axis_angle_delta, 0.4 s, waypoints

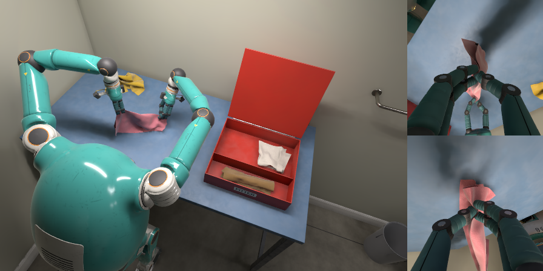R 517 -2 65, -42 22 -88, -69 -71 15, 0, tips 0 -6 146, 12 5 148, -12 5 147. L 379 131 184, -3 -3 -100, 71 70 -4, 0, tips 0 8 146, 12 -3 146, -12 -3 147. Base. Camera -246 -440 1053, 59 16 -79, 35 -94 7

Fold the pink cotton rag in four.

right position: 1.2 -1.2 3.8; rotation: -0.48 -0.86 0.15 9.3; gripper: 0.0; thumb: 0.0 1.8 -0.9; index: 0.0 -1.5 -0.7; middle: 0.0 -1.4 -0.6
left position: 0.0 0.0 0.0; thumb: 0.0 -1.6 -0.8; index: 0.0 1.2 -0.5; middle: 0.0 1.2 -0.6
base: 0.0 0.0 0.0
